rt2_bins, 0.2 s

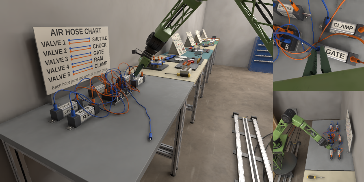R 920 -185 72, 44 24 -86, 48 -88 0, 11. Base. Camera 472 704 371, 41 -83 -37, -90 -44 1

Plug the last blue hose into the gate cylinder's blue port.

0 128 128 127 128 128 128 254 128 128 128
